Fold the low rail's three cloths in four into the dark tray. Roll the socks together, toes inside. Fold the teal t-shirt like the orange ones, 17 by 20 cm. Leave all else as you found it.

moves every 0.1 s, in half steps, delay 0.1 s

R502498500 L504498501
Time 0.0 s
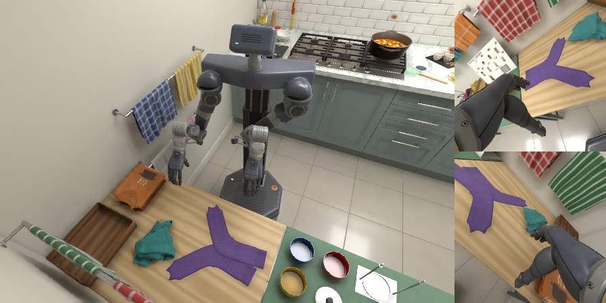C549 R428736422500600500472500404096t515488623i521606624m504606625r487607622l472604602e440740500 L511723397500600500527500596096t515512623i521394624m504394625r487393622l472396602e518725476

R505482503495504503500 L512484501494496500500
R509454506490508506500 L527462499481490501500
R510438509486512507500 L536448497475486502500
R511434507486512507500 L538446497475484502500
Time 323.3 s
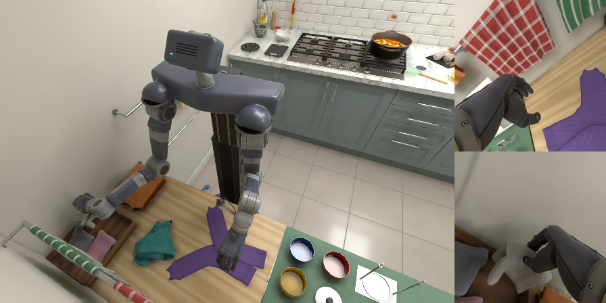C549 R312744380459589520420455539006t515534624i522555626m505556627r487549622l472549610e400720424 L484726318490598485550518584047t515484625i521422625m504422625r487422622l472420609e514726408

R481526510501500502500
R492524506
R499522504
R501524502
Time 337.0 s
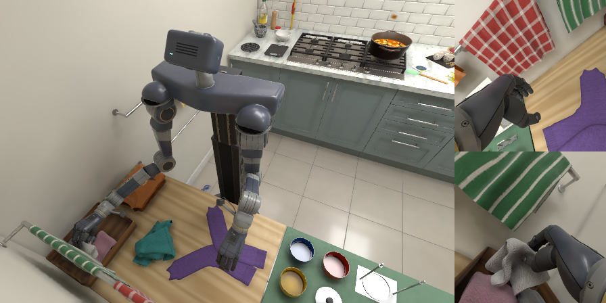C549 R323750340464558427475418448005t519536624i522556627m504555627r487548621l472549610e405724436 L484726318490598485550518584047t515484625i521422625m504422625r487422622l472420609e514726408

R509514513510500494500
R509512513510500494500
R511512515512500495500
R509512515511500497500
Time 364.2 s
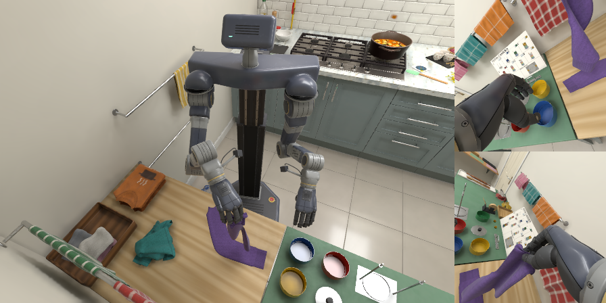C549 R496678335514595473545469416000t519538625i521554626m505549627r487547622l473549610e451700405 L557726356494598482527518595047t515484625i521422625m504422625r487422622l472420609e562726447

hold
hold
hold
hold
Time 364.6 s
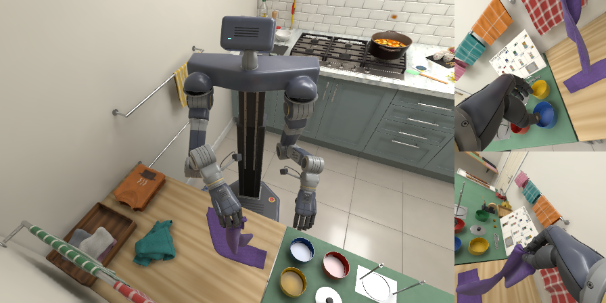C549 R495679331515595474545470416000t519538625i521554626m505549627r487547622l473549610e451700406 L556727353494598483527517595047t515484625i521422625m504422625r487422622l472420609e562726448

hold
hold
hold
hold
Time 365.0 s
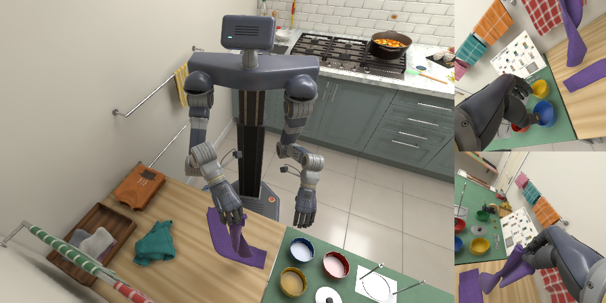C549 R495678333515595473545469416000t519538625i521554626m505549627r487547622l473549610e451700406 L556726354494598483527518595047t515484625i521422625m504422625r487422622l472420609e562726448

hold
hold
hold
hold
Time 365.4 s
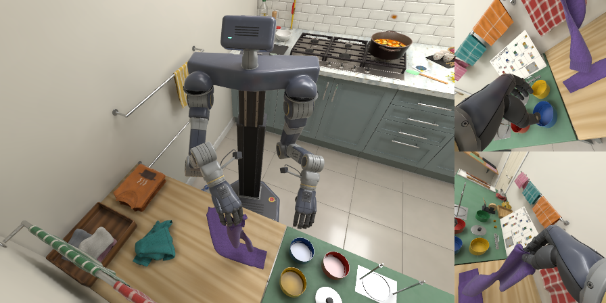C549 R495679333515595473545469416000t519538625i521554626m505549627r487547622l473549610e451700406 L556726354494598483527518595047t515484625i521422625m504422625r487422622l472420609e562726448

hold
hold
hold
hold
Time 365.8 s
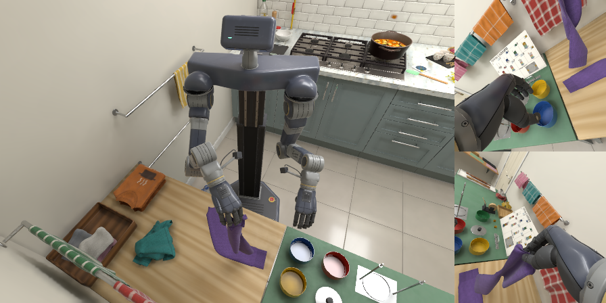C549 R495679333515595473545469416000t519538625i521554626m505549627r487547622l473549610e451700406 L556726354494598483527518595047t515484625i521422625m504422625r487422622l472420609e562726448

hold
hold
hold
hold
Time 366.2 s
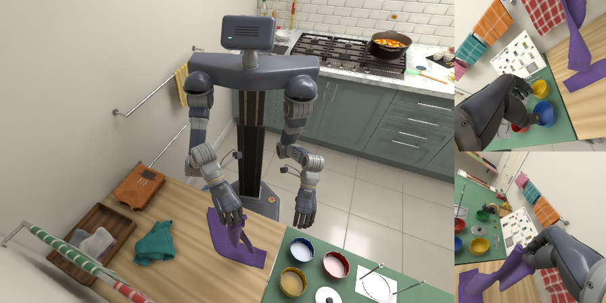C549 R495679333515595473545469416000t519538625i521554626m505549627r487547622l473549610e451700406 L556726354494598483527518595047t515484625i521422625m504422625r487422622l472420609e562726448

hold
hold
hold
hold
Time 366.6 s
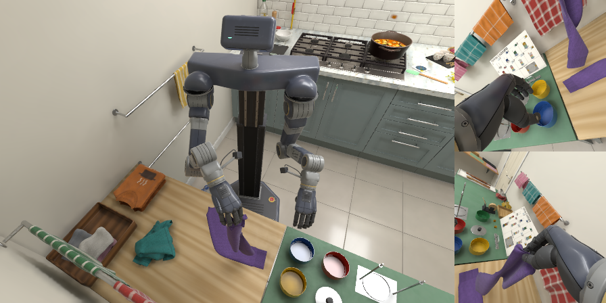C549 R495679333515595473545469416000t519538625i521554626m505549627r487547622l473549610e451700406 L556726354494598483527518595047t515484625i521422625m504422625r487422622l472420609e562726448

hold
hold
hold
hold
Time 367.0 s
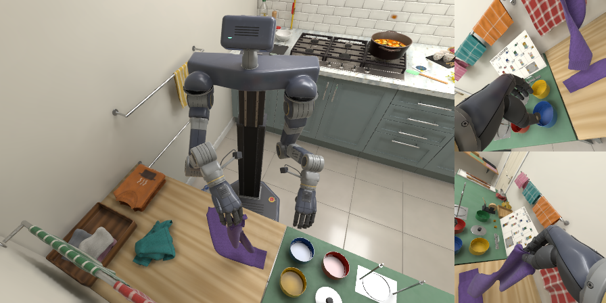C549 R495679333515595473545469416000t519538625i521554626m505549627r487547622l473549610e451700406 L556726354494598483527518595047t515484625i521422625m504422625r487422622l472420609e562726448

hold
hold
hold
hold
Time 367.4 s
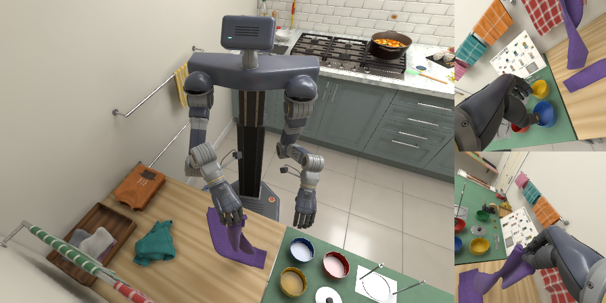C549 R495679333515595473545469416000t519538625i521554626m505549627r487547622l473549610e451700406 L556726354494598483527518595047t515484625i521422625m504422625r487422622l472420609e562726448

hold
hold
hold
hold
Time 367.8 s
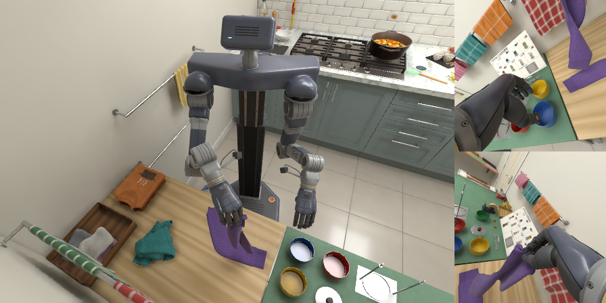C549 R495679333515595473545469416000t519538625i521554626m505549627r487547622l473549610e451700406 L556726354494598483527518595047t515484625i521422625m504422625r487422622l472420609e562726448

hold
hold
hold
hold
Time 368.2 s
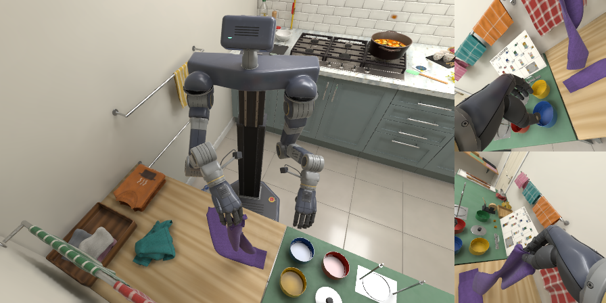C549 R495679333515595473545469416000t519538625i521554626m505549627r487547622l473549610e451700406 L556726354494598483527518595047t515484625i521422625m504422625r487422622l472420609e562726448

hold
hold
hold
hold
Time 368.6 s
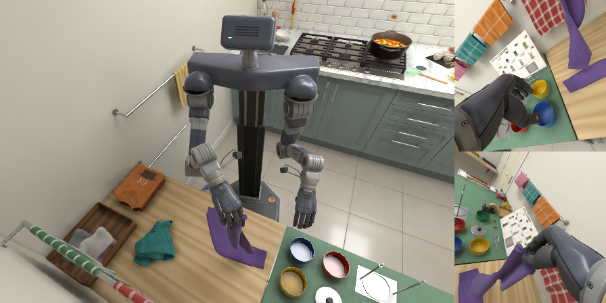C549 R495679333515595473545469416000t519538625i521554626m505549627r487547622l473549610e451700406 L556726354494598483527518595047t515484625i521422625m504422625r487422622l472420609e562726448

R513502491500492500500
R524506479498482500500
R527506474499478498500
R527506474499480498500
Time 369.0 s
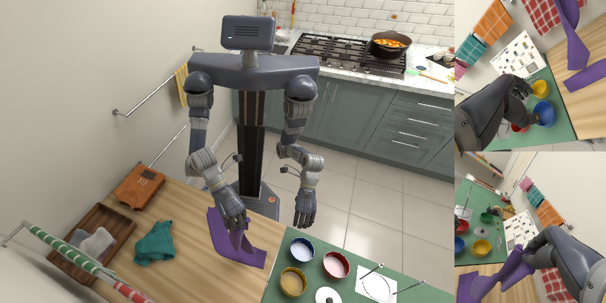C549 R499680329517595474552469421000t519538625i521554626m505549627r487547622l473549610e452699405 L556726354494598483527518595047t515484625i521422625m504422625r487422622l472420609e562726448

R529506474498480500500
R529504474498480500500
R527506476499480498500
R527506476499478498500
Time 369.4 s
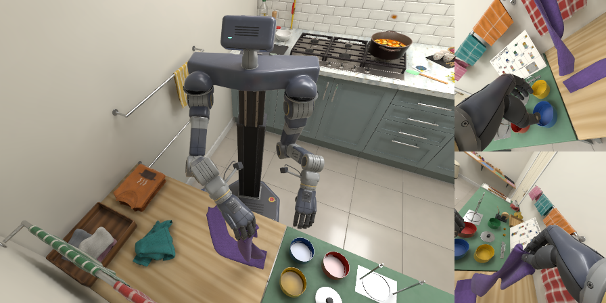C549 R505681323522595477564468430000t519538625i521554626m505549626r487547622l473549610e454696402 L556726354494598483527518595047t515484625i521422625m504422625r487422622l472420609e562726448

R527506474496478499500
R525504473496480499500
R527504474499480498500
R527506476499480498500
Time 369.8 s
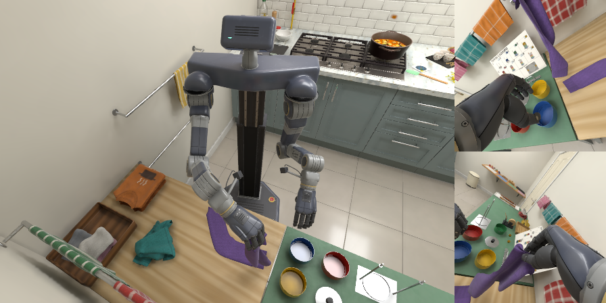C549 R512683317526594479574467442000t520538625i521554626m505549626r487547622l473549610e456691398 L556726354494598483527518595047t515484625i521422625m504422625r487422622l472420609e562726448

R523512481498484500500
R520518487500486500500
R518520488500486500500
R515520489498486500500
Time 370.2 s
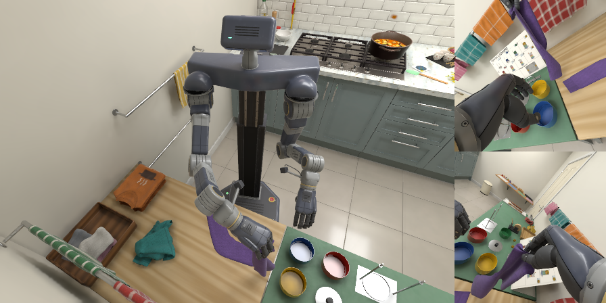C549 R517686312529594483581466452000t520538625i521554627m505548626r487547622l473549610e459685395 L556726354494598483527518595047t515484625i521422625m504422625r487422622l472420609e562726448

R517518490498486500500
R518520488500486500500
R518518488500486500500
R517518490500486500500
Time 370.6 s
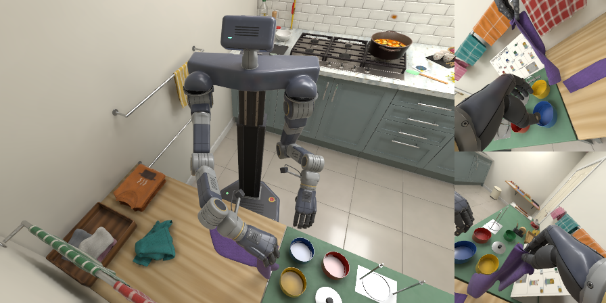C549 R521691309531594486586466461000t520538625i521554627m505548626r487547622l473549610e462680393 L556726354494598483527518595047t515484625i521422625m504422625r487422622l472420609e562726448

R510510494
R502502500498498500500
hold
hold
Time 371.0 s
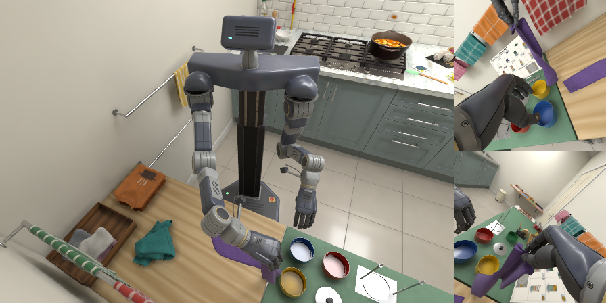C549 R523693307532594487588466466000t520538625i521554627m505548626r487547622l473549610e465675391 L556726354494598483527518595047t515484625i521422625m504422625r487422622l472420609e562726448

hold
R499498504
R499496506
hold
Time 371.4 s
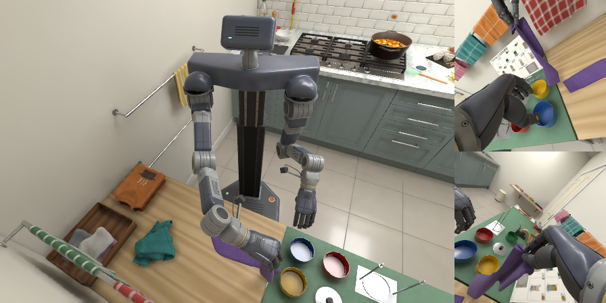C549 R523693308532594487588466466000t520538625i521554627m505548626r487547622l473549610e465676391 L556726354494598483527518595047t515484625i521422625m504422625r487422622l472420609e562726448

hold
hold
hold
hold
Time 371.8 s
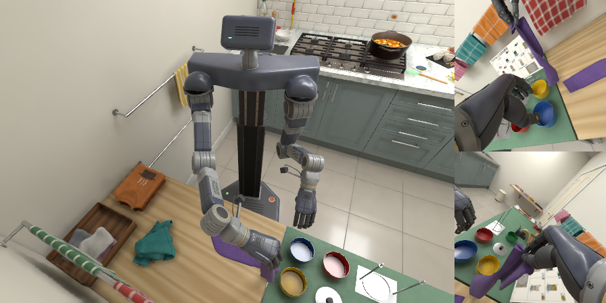C549 R523693308532594487588466466000t520538625i521554627m505548626r487547622l473549610e465676391 L556726354494598483527518595047t515484625i521422625m504422625r487422622l472420609e562726448

hold
hold
hold
hold
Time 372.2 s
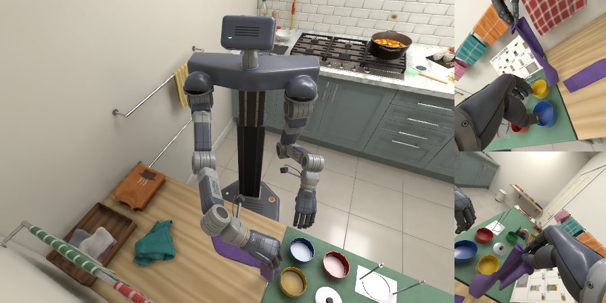C549 R523693308532594487588466466000t520538625i521554627m505548626r487547622l473549610e465676391 L556726354494598483527518595047t515484625i521422625m504422625r487422622l472420609e562726448

hold
hold
hold
hold
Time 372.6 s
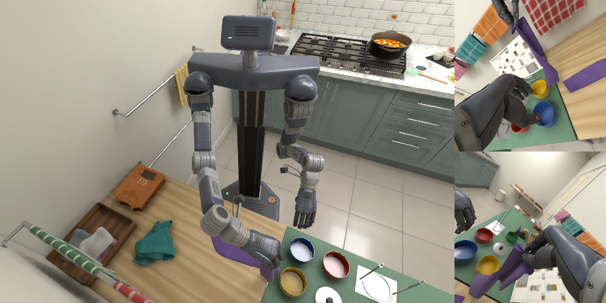C549 R523693308532594487588466466000t520538625i521554627m505548626r487547622l473549610e465676391 L556726354494598483527518595047t515484625i521422625m504422625r487422622l472420609e562726448

hold
hold
hold
hold
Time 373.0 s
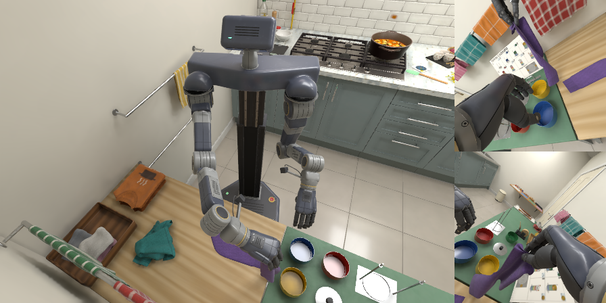C549 R523693308532594487588466466000t520538625i521554627m505548626r487547622l473549609e465676391 L556726354494598483527518595047t515484625i521422625m504422625r487422622l472420609e562726448

hold
hold
hold
hold
hold
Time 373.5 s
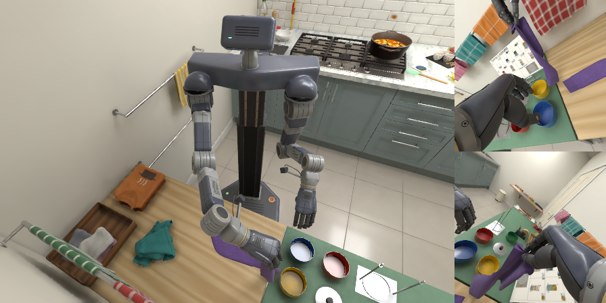C549 R523693308532594487588466466000t520538625i521554627m505548626r487547622l473549610e465676391 L556726354494598483527518595047t515484625i521422625m504422625r487422622l472420609e562726448

hold
R496504507
R495512511
R493516513502498500500
R493514513
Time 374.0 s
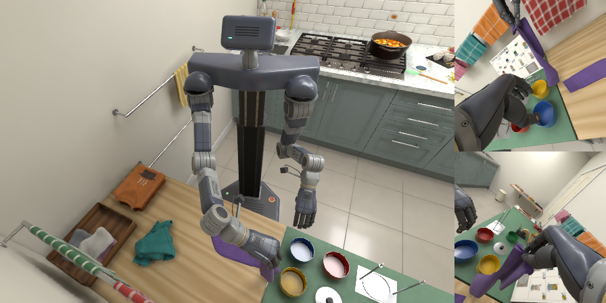C549 R523694309532594487588466466000t520538625i521554627m505548626r487547622l473549610e464678392 L556726354494598483527518595047t515484625i521422625m504422625r487422622l472420609e562726448

R493512513
R493514513
R488514515
R485514519500502500500
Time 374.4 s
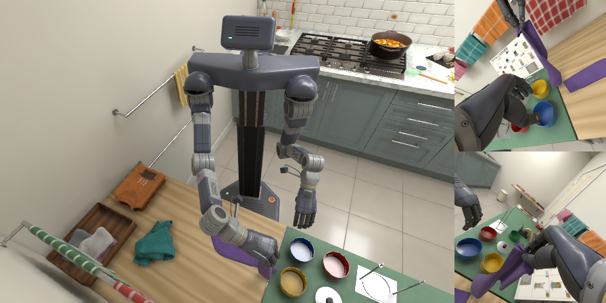C549 R521698311532594488588466466000t520538625i521554627m505548626r487547622l473549610e463681393 L556726354494598483527518595047t515484625i521422625m504422625r487422622l472420609e562726448

R485512519500504500500
R484514521
R484514521500502500500
R485514519
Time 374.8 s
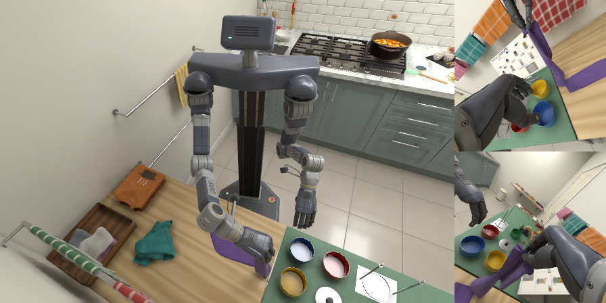C549 R518701314531594488587466465000t520538625i521554627m505548626r487547622l473549610e461688397 L556726354494598483527518595047t515484625i521422625m504422625r487422622l472420609e562726448

R485514519500502500500
R484512521500504500500
R484512521
R485514519500502500500
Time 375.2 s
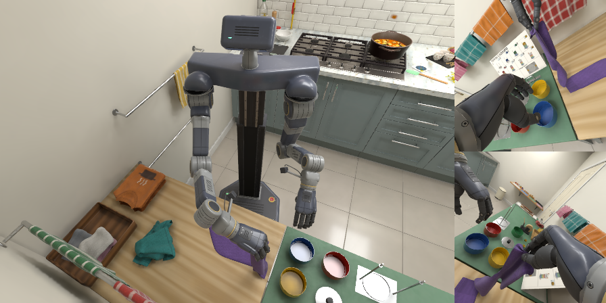C549 R515704318531594487586466463000t520538625i521554627m505548626r487547622l473549610e458694401 L556726354494598483527518595047t515484625i521422625m504422625r487422622l472420609e562726448

R484518521500504500500
R484522523502508500500
R483522525501510502500
R483522525501508502500
